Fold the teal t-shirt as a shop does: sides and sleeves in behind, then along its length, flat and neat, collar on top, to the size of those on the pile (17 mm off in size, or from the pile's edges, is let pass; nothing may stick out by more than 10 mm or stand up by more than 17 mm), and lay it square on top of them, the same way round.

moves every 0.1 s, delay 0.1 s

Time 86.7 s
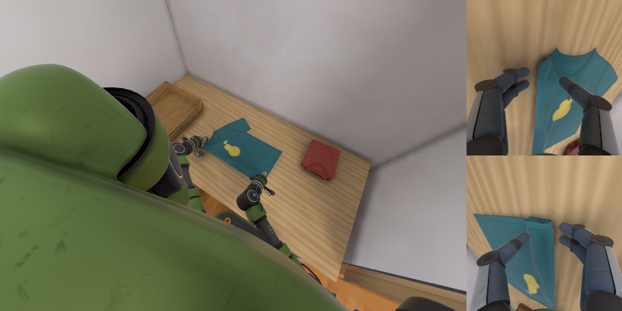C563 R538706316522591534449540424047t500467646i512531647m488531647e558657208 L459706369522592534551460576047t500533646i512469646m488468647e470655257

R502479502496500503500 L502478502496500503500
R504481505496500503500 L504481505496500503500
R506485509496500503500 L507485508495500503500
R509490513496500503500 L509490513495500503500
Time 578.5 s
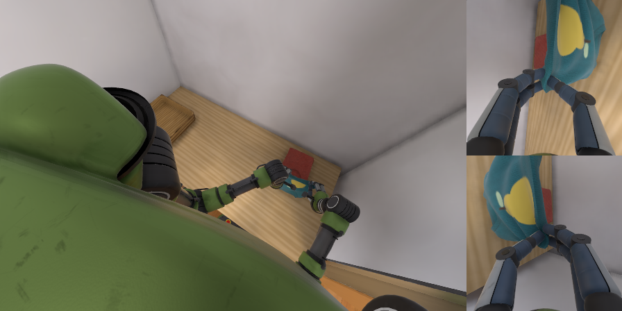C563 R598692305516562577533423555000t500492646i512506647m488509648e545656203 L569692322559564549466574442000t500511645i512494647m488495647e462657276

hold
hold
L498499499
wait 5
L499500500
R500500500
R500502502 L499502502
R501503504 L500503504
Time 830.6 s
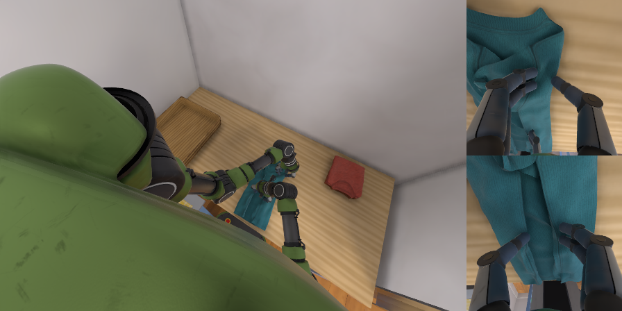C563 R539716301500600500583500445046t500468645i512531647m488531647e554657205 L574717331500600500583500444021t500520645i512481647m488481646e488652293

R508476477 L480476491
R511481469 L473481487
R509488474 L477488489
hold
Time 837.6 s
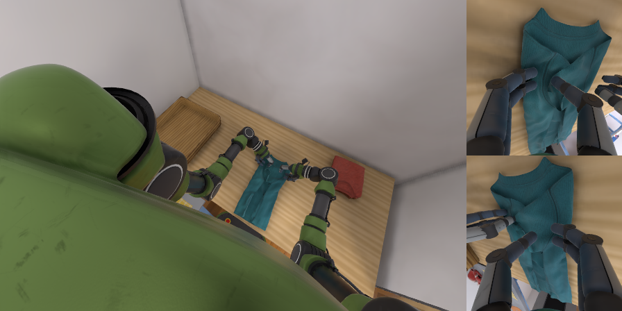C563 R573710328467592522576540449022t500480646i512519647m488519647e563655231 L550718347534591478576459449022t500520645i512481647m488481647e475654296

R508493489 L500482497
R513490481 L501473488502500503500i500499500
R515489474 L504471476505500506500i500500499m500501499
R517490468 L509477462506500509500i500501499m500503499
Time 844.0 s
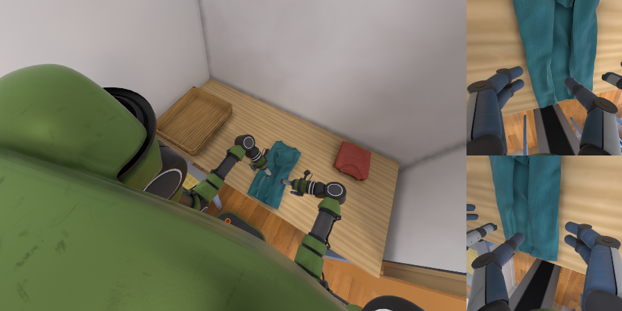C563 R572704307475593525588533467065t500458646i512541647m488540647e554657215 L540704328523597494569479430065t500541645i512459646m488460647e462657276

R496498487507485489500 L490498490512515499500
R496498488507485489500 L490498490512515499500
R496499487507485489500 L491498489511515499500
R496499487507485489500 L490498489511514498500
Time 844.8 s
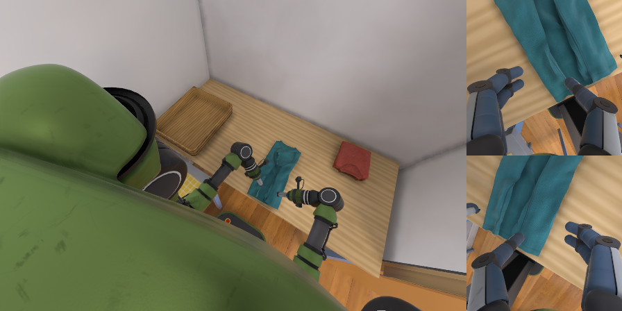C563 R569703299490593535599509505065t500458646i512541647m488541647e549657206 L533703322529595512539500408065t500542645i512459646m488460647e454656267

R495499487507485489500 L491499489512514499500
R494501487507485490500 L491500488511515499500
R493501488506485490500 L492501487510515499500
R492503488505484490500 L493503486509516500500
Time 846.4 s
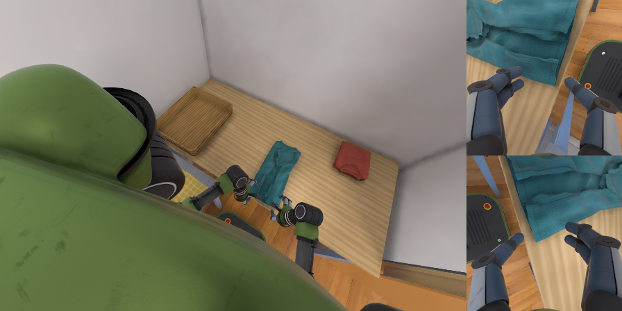C563 R557711285498585553558457570065t500458646i512541647m488541647e546652184 L526711303547584525466544417065t500542645i512459646m488460647e433651257

R494522498503490494500 L501522493506510500500
R496522499503492495500 L502521496505508500500
R497518500503493496500 L501518498504506500500
R498512501502496497500 L501513499503504499500
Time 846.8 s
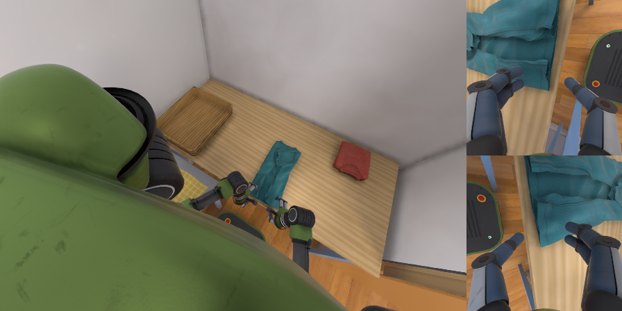C563 R556718284498583556548452574065t500458646i512541647m488541647e547651183 L526717301550583525458549424065t500542645i512459646m488460647e432650259

R499507500
R500503500500499499500 L500503499
L500501500500501500500
hold
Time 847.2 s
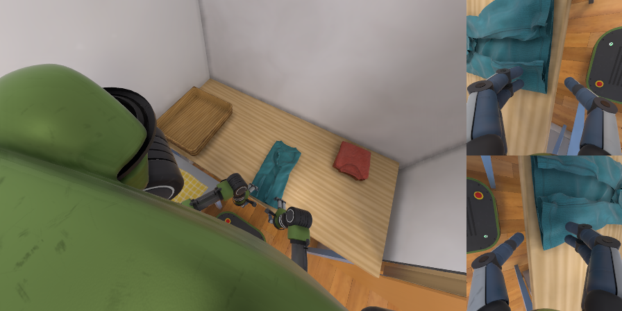C563 R556720285498582557544450574065t500458646i512541647m488541647e548651183 L526720301551582526456550426065t500542645i512459646m488460647e431650259

R500500500
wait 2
R500501500 L500500499
R500502500 L500502499
R500504500 L500504500
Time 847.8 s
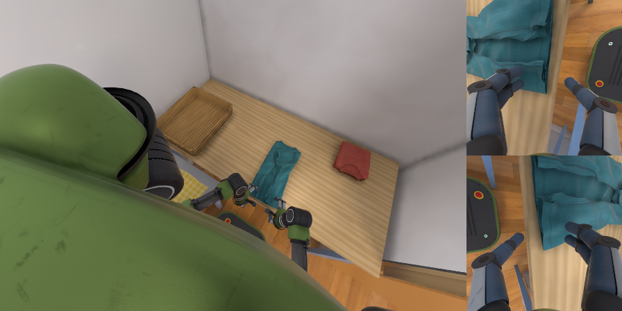C563 R556720285498582557544450575065t500458646i512541647m488541647e548651183 L527720301551582525456550426065t500542645i512459646m488460647e432650259

R500506500 L500506500
R500507500 L500507500
R500508500 L500508500
R500508500 L500507500
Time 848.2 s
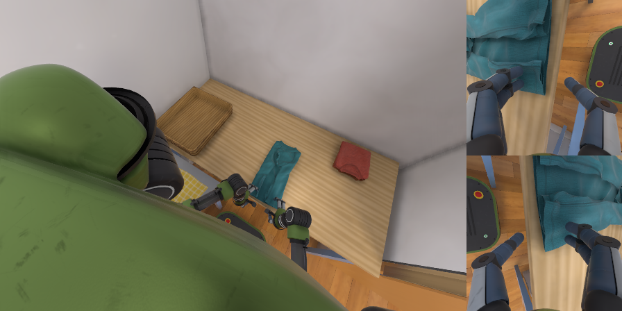C563 R556722285498582557544450575065t500458646i512541647m488541647e548651183 L527722301551582525456550426065t500542645i512459646m488460647e432651259

R500508500 L500507500
R500506500 L499506499
L499504499
R499502499
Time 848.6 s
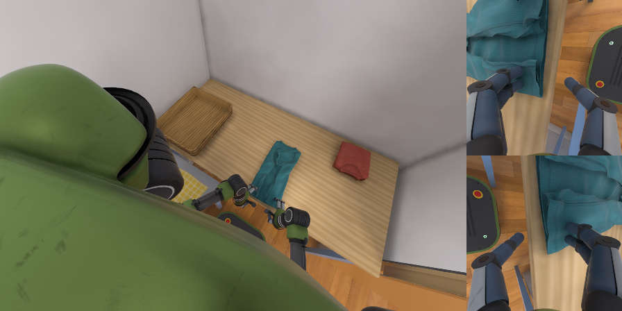C563 R556725285498582557544450575065t500458646i512541647m488541647e548652184 L527725301551582525456550426065t500542645i512459646m488460647e432651259

L500501500
hold
hold
hold
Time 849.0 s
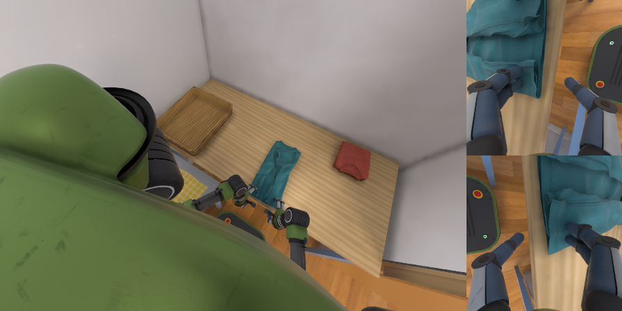C563 R555725285498582557544450574066t500458646i512541647m488541647e548652184 L527725301551582525456551426066t500542645i512459647m488459647e432651260

L499501500499499501500
R500500499500501501500 L499501499
R499500498 L499501498
R498501496 L498501497
R496501495 L496501496
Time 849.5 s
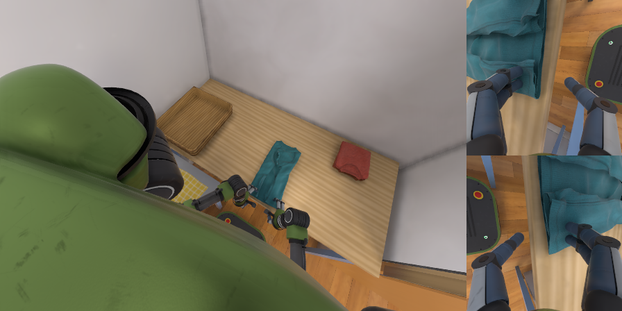C563 R555725284498582557545450574066t500458646i512541647m488542647e548651183 L526725300550583525456550425066t500542645i512459647m488457647e432651260

R495500493 L495501495m500503499
R494500493m500498499 L495501494
R494500492 L496501493
R494500492 L496500493m500504500
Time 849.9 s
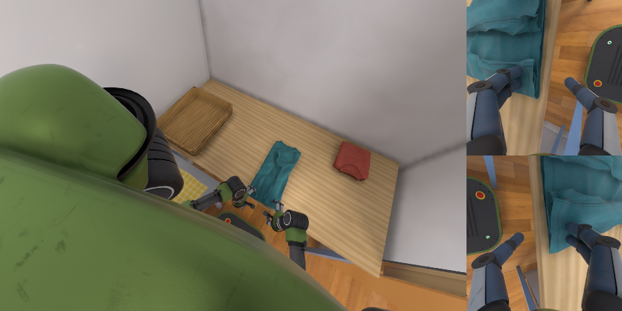C563 R554726282498582557545450574066t500458646i512541647m488542646e548651182 L525726299551583525456550425067t500542645i512459647m488457646e431650259

R494500492m500498500 L495500493
R493500493 L495500494m500505500
R493500493 L495501494
R493500492m500498500 L496501494
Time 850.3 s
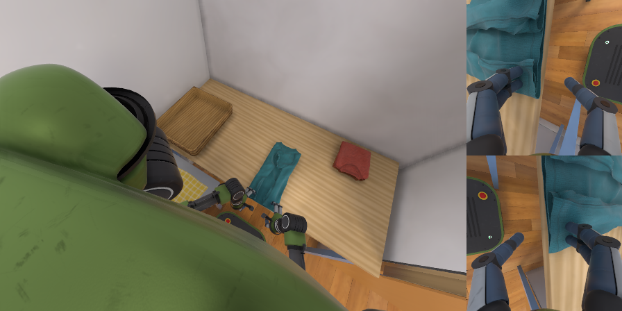C563 R551726280498582557545450574066t500458646i512541647m488542646e549650179 L523725297550583525456550425066t500542645i512459647m488458646e428649259

R494500492 L495500494m500505501
R494500492m500497501 L495500494
R494500493 L495500494m500506501
R494500493 L496501494
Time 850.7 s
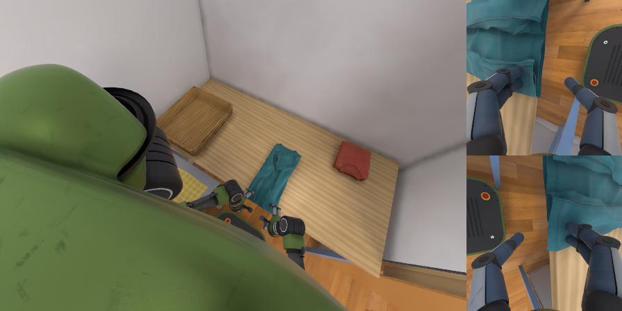C563 R549726277498582557545450574066t500458646i512541647m488542647e551649176 L522725295551583525456550425066t500542645i512459647m488458647e426648259

R495500494 L497501495
R497500496 L498501496m500506500
R498500498
Rm500496500 L499501499m500507499
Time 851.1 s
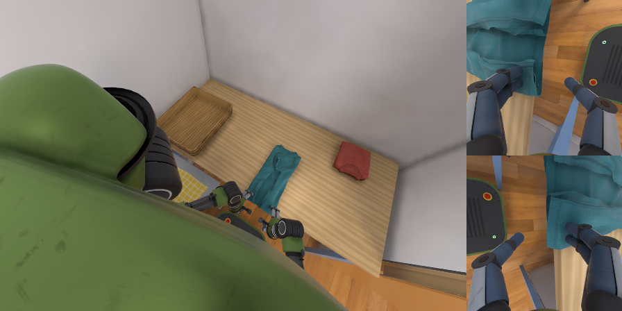C563 R548726275498582557545450574066t500458646i512541647m488542647e552648174 L521725293551582525456550425066t500542645i512459647m488458647e424648260

Rm500496499
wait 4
R501500502503499498500t500508500i500492500m500491500 L500501501502500499500t500491500i500508500m500502500
R502500504505499497500t500512500i500488500m500488500 L501501503504500497500t500488500i500512500m500501500
R503500504507499496500t500512500i500488500m500488500 L502502504506500496500t500488500i500512500m500500501
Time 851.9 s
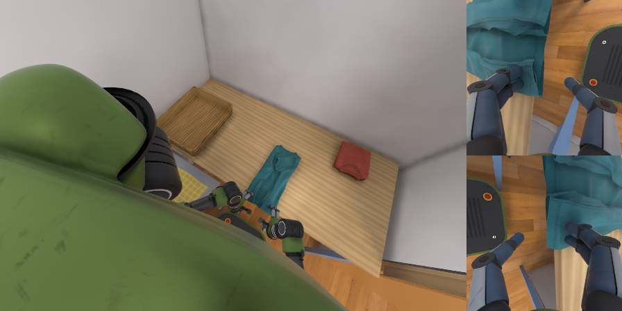C563 R548725275498582557545449574063t500460646i512540647m488539646e552648174 L521725293551582526456551426063t500540645i512460647m488460646e424647260

R502500504507500496500t500512500i500488500m500488500 L502502504507500496500t500488500i500512500
R502501503507500495500t500512500i500487500m500488500 L502501504508500496500t500488500i500512500
R502501503507500495500t500506500i500494500m500488500 L502500504508500496500t500495500i500512500
R502501503507500495500t500505500i500494500m500500499 L502500503507500496500t500495500i500506499m500500499
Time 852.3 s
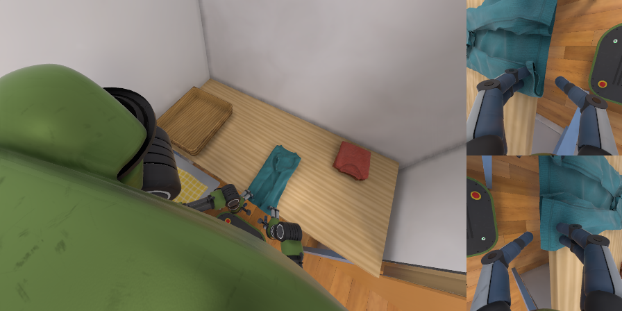C563 R549725277502577564541441569035t500475646i512525647m488530647e554646172 L521726295555577532459559430042t500524645i512472647m488460647e421646261

R502502502507500496500t500504499i500496499m500496499 L502501503507500496500i500507499
R502501503507500496500t500510497i500492498m500492498 L501501503507500496500t500497499i500504498m500502499
R502500503507500496500t500501500i500497499m500495500 L502500503507500496500t500491496i500510497m500509499
R502499503505500497500i500498500m500496500 L502499503505500497500t500500501i500505500m500507500
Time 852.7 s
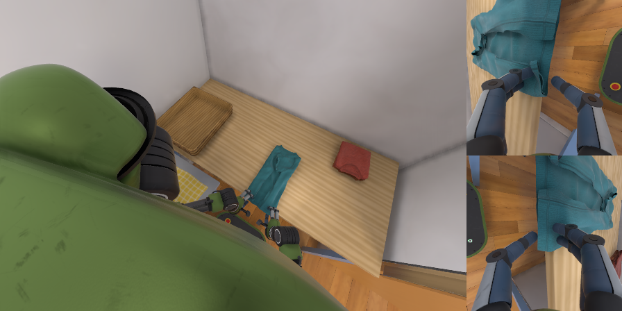C563 R549725278506571571538433564024t500482645i512520647m488526646e557645169 L522725296559571539462567436034t500520645i512477647m488460646e418645263

R502498502m500496500 L502498503m500512501
R502498503m500496500 L501498503t500504502m500511501
R501497503t500502500i500499500m500499500 L501497503m500512500
Rt500506498i500496499m500497499 Lt500496498i500503499m500502499
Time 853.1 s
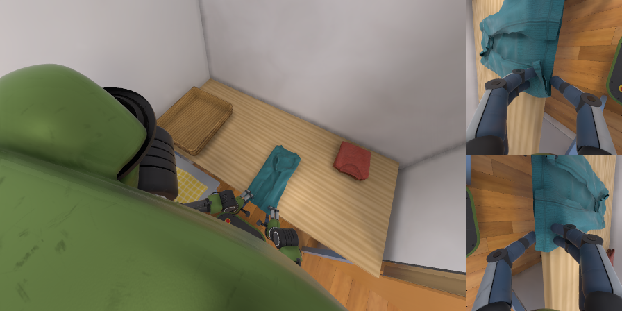C563 R550725279508567574536429561022t500481645i512519647m488521646e558645168 L523725297561568542464570439026t500519646i512481647m488472647e417645264

Rt500508497i500494498m500496499 Lt500488496i500508498m500505498
Rt500505498i500496499m500497499 L501500500t500484494i500512496m500508497
Rt500501500i500499500m500499500 L501500500t500489496i500508497m500506498
Rt500498501m500501500 Lt500497500i500505499m500503500
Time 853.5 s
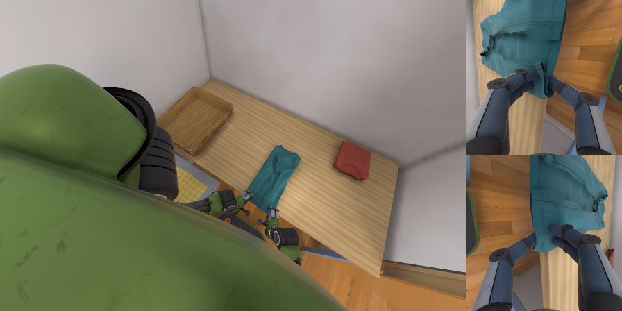C563 R550724280508567574536429561011t500488643i512514645m488518646e557645169 L523724298561568542464570439010t500509642i512486645m488478645e417645264

R501500500m500501501 Lt500502502i500503500m500500501
Rt500498501i500501500 Lt500503503i500501501m500499501
Ri500501501m500501501 Lt500503502m500499501
Lm500499500
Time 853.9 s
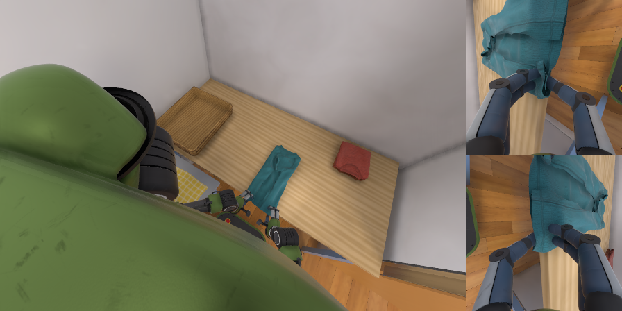C563 R550724280508567574536429561014t500486644i512515646m488519646e557645169 L523724298561568542464570439008t500508643i512487646m488479646e418645264

Lm500499500
Lt500501501i500501500
Lt500502501m500499500
R500500501
Rt500499501
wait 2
Li500500501
Rt500501500 Lm500499500
hold
Li500501500m500499501
Ri500499500
hold
Rt500501500m500499500 Lm500501500
Rt500507497i500495498m500494498 L501500500t500494498i500506498m500506499
R499499499t500515494i500489496m500488496 L501499500t500487494i500512495m500512496
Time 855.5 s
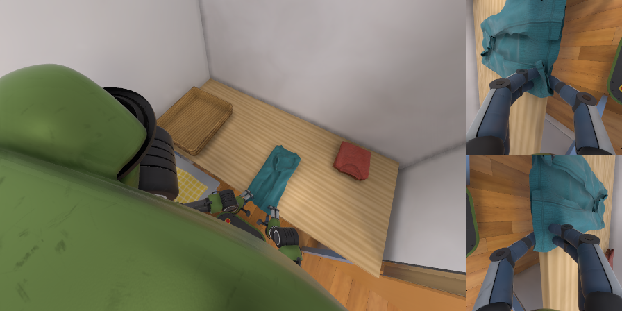C563 R550724280508567574536429561015t500485645i512515647m488520647e557645169 L523724298561568542464570439014t500512645i512485647m488476647e418645264

R499498499t500521489i500483493m500483493 L501498500500501499500t500480489i500518492m500517494
R499498499500500501500i500485494m500485494 L500498500t500483490i500518492m500516494
R500499498t500513493i500485494m500487495 L499498499500500500500t500487493m500512496
R500499498 L499498499
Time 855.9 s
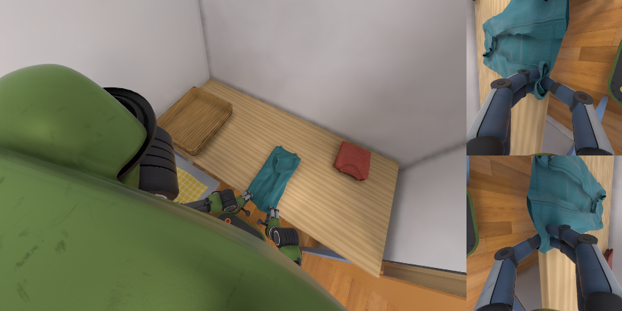C563 R550723280508567574536429560000t500496641i512510645m488512644e557645168 L523723298562567542464571439000t500502641i512489645m488484644e417645264

hold
R500499499m500489496 L500499500
R500499500t500513493m500489496 L500498500
hold
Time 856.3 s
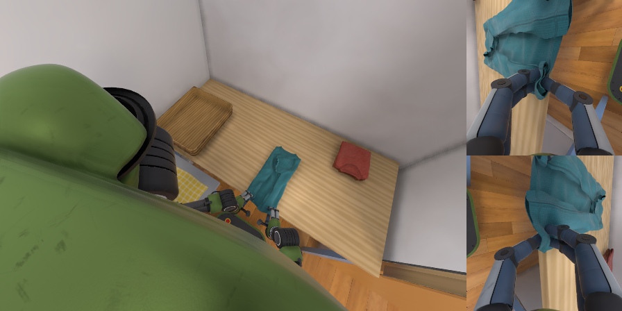C563 R550723280507567574536429561000t500496641i512509645m488511644e557644168 L523723297561567542464571439000t500502641i512489645m488485644e417645264

R500499500i500486494 Lm500510496
hold
hold
Rm500489496
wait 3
Rm500489495
L500500501
hold
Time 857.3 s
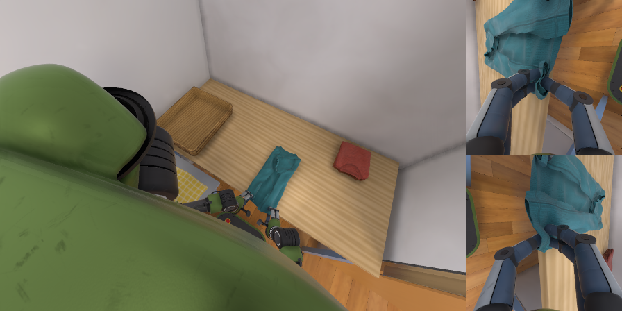C563 R550722280507567574536429561000t500496641i512509645m488510644e557644168 L523722297561567542464571439000t500502641i512489645m488485644e417645264

hold
hold
R500499500
R500495500e502495500 L500495500e500495500
R500488500e502488500 L500488500e500488500
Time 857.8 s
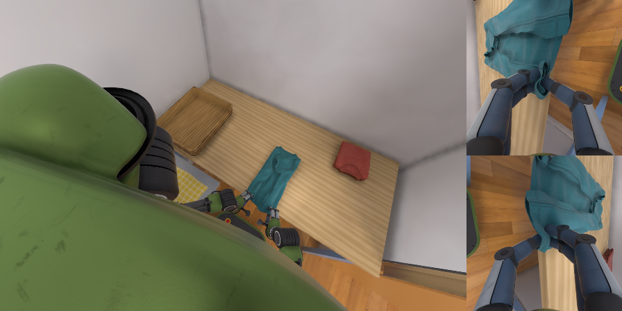C563 R550722280507567574536429561000t500496641i512509645m488510644e557644168 L523722298561567542464571439000t500502641i512489645m488485644e417645264

R500480500e501480500 L500480500e500480500
R500473500e501475499 L500473500m500510496e499475500
R500468500e501473498 L500468500i500517493e498473500
R500470500e501473499 L500469500t500487493e499473500
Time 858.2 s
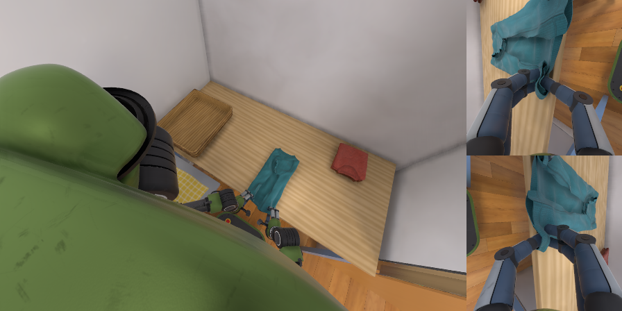C563 R550721280507567574536429561000t500496641i512509645m488509644e557646168 L523722298561567542464571439000t500502641i512489645m488486644e417646264

R500473500e501474500 L500472500e499474500
R500475499e501474500 L500475500m500510496e500474500
R500474500e501474500 L500474500e500474500
R500474500e501474500 L500475500e500474500
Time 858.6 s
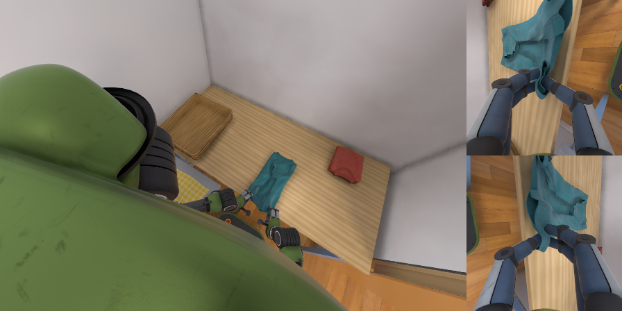C563 R550721280507567574536429561000t500496641i512509645m488509644e557645167 L523721298561567542464571439000t500502641i512489646m488486644e417645264

R500474500e501474500 L500474500e500474500
R500474500e501474500 L500475500e500474500
R500474499e501474500 L500474500e500474500
R500476499e501474500 L500476500e500475500
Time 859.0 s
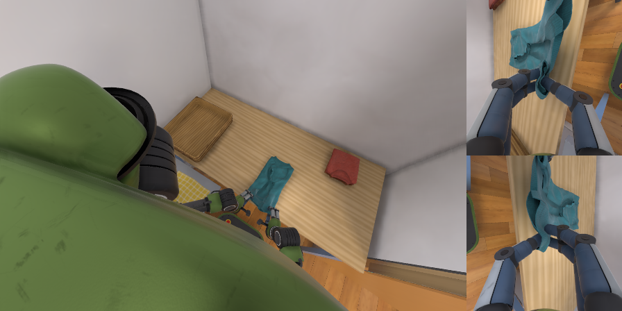C563 R550721280507567574536429561000t500496641i512509645m488509644e557644167 L523721298561567542464571439000t500502641i512489646m488486644e417644264

R500482500e500476502 L500481500e502476501
R500489500 L500489500
hold
hold
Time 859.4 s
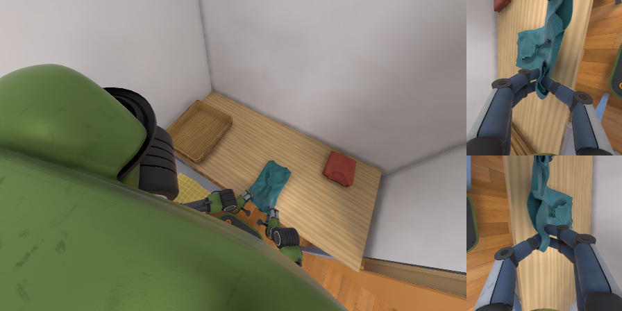C563 R550722280507567574536429561000t500496641i512509645m488509644e557645168 L523723298561567542464571439000t500502641i512489646m488486644e417645264

hold
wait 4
R500499499 L499499499
R499498498 L499497498
R498494496 L497494496
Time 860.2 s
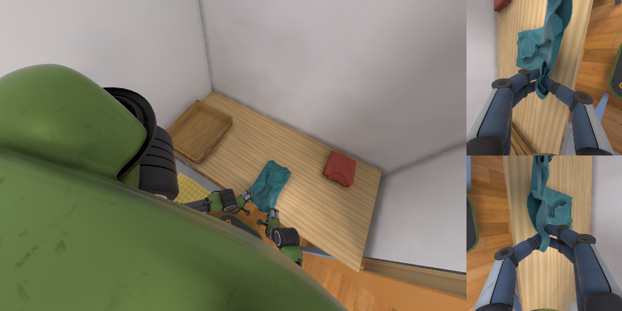C563 R550722280507567574537429561000t500496641i512509645m488509644e557644168 L523722298561567542464571439000t500502641i512489646m488486644e417645264

R496491494500501499500 L495491494500501500500
R495489492 L494489492
R495489492 L494488491
R495488492500501500500 L494488491501501500500
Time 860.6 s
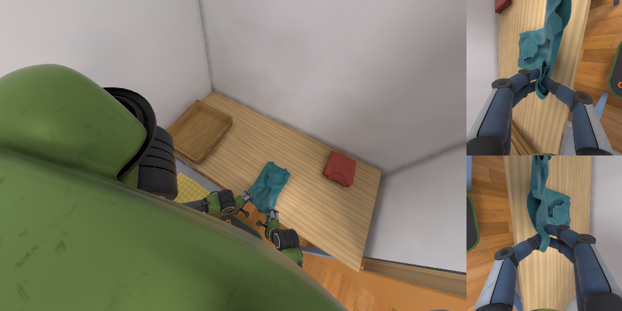C563 R549720278508567574536429560000t500496641i512509645m488509644e560643166 L522720296561567541463571439000t500502641i512489646m488486644e414643265

R495488491 L493488491
R494488491500501500500 L493488491
R495488491500501500500 L493488491500501500500
R495488492 L494488491
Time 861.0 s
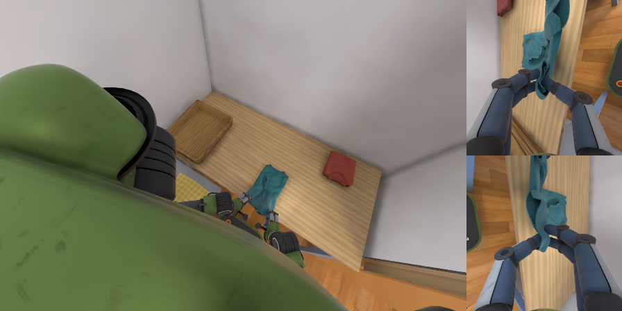C563 R547716275509567574537429560000t500496641i512509645m488509644e565641164 L519716293562567541463571440000t500502641i512489646m488486644e410641269

R495489492500501500500 L494488492
R496491494 L495491494
R497495496 L497495496500501500500
L499497498
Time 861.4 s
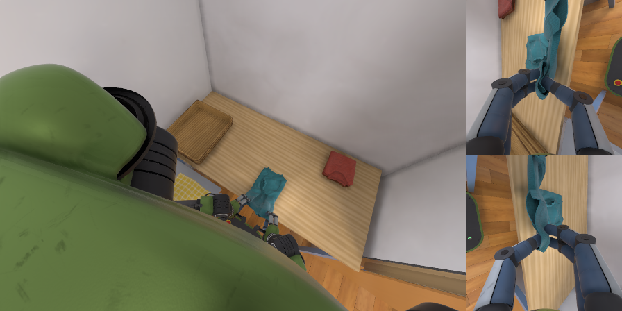C563 R545712272510567573538429560000t500496641i512509645m488509644e571639162 L517712290562567541462571440000t500502641i512489646m488486644e407639273

hold
hold
hold
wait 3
B505500500
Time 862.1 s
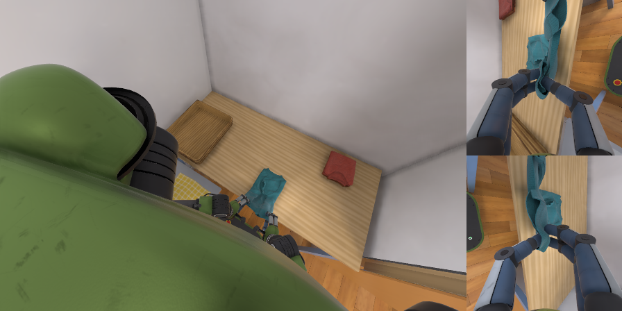C563 R545711272510567573538429560000t500496641i512509645m488509644e572639162 L517711289562567540462571441000t500502641i512489646m488486644e406638274

B510500500
B510500500
hold
B502500500
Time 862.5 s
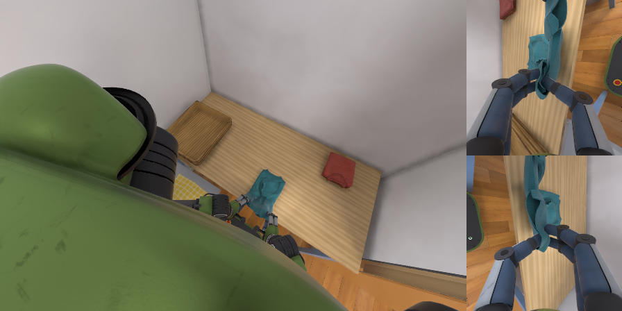C563 R544711271510567573538429560000t500496641i512509645m488509644e571639161 L517711289562567540462571441000t500502641i512489646m488486644e405638273

B502500500
B502500500
B503500500
B504500500
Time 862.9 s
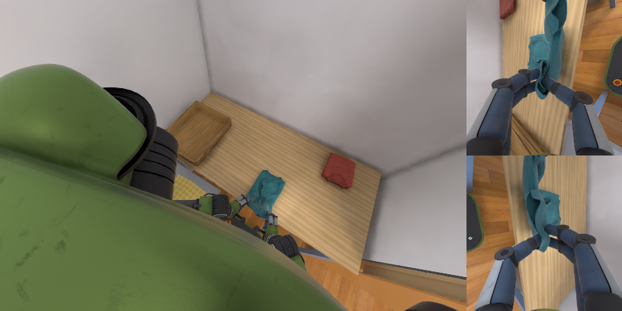C563 R545711272510567573538429560000t500496641i512509645m488509644e572639163 L517711289562567540462571441000t500502641i512489646m488486644e406638274

B506500500
B507500500
B507500500
B507500500
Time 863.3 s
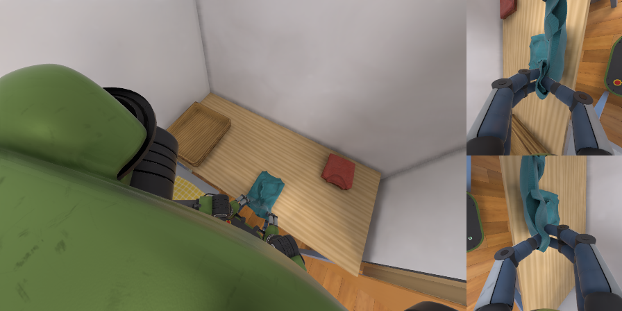C563 R545711272510567573538429560000t500496641i512509645m488509644e571639162 L517711289562567540462571441000t500502641i512489646m488486644e406638273

R500499499 B508500500
B509500500
B510500500
B510500500
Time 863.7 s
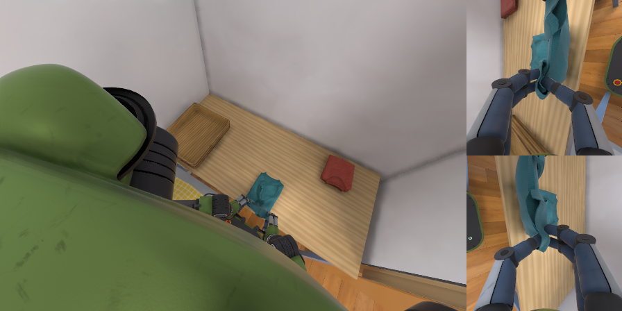C563 R545711272510567573538429560000t500496641i512509645m488509644e572639163 L517711289562567540462571441000t500502641i512489646m488486644e406638274

B510500500
B511500500
B511500500
B511500500
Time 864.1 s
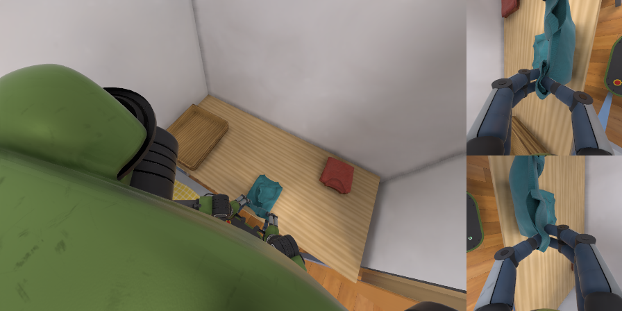C563 R545711272510567573538429560000t500496641i512509645m488509644e571639162 L517711289562567540462571441000t500502641i512489646m488486644e406638273

B511500500
B511500500
B511500500
B511500500
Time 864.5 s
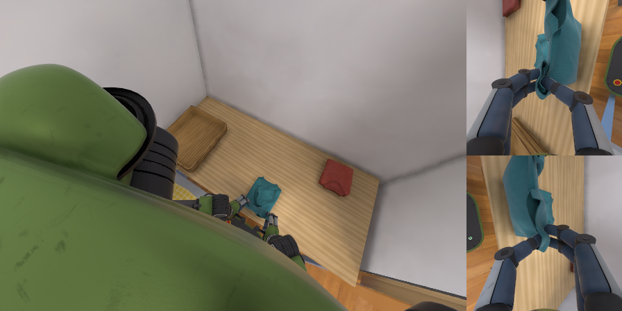C563 R545711272510567573538429560000t500496641i512509645m488509644e571639162 L517711289562567540462571441000t500502641i512489646m488486644e406638273

B510500500
B510500500
B510500500
B509500500
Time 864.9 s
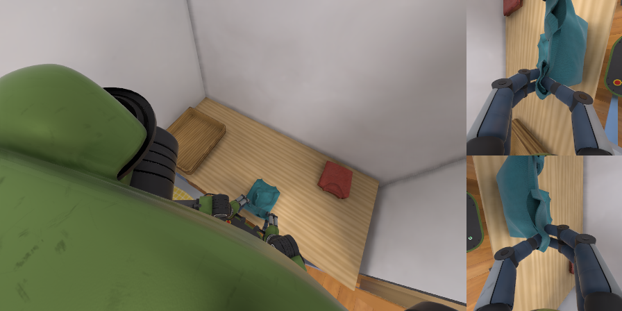C563 R545711272510567573538429560000t500496641i512509645m488509644e571639162 L517711289562567540462571441000t500502641i512489646m488486644e406638273

B508500500
B508500500
B507500500
B506499500
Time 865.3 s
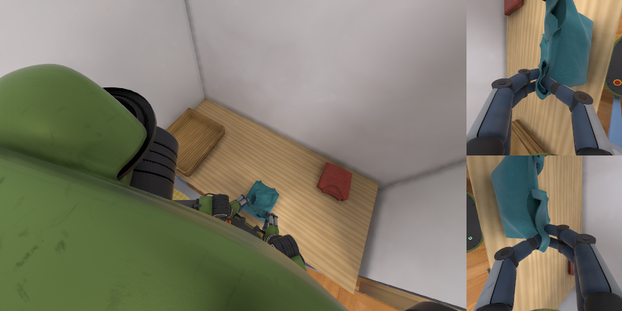C563 R545711272510567573538429560000t500496641i512509645m488509644e571639162 L517711289562567540462571441000t500502641i512489646m488486644e406638273

B505499500
B505500500
B504501500
hold
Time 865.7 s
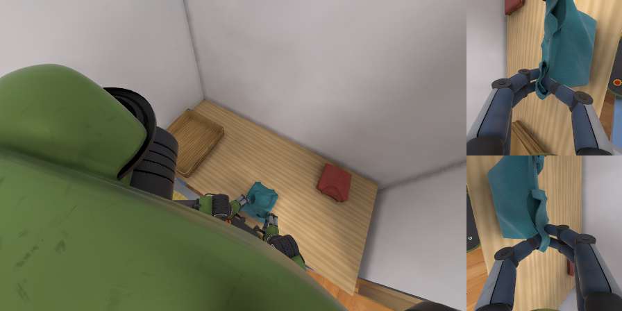C563 R545711272510567573538429560000t500496641i512509645m488509644e571639162 L517711289562567540462571441000t500502641i512489646m488486644e406638274

B501500500
hold
hold
hold
